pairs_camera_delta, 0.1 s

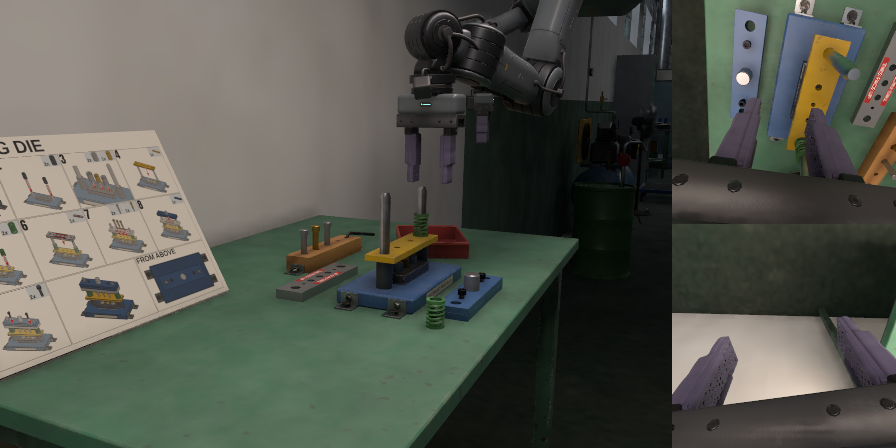R 415 -244 1854, 0 98 18, -27 17 -95, 94. L 146 -77 1018, 0 98 18, -89 -8 46, 43. Base. Camera 1160, 0 -98 -18

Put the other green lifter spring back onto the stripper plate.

R: position x=+0 y=+0 z=+0 | L: position x=-2 y=+20 z=-46 rotation rx=-0.3 ry=+0.0 rz=+0.1 | base forward=+0 left=+0 turn_left=+0.0
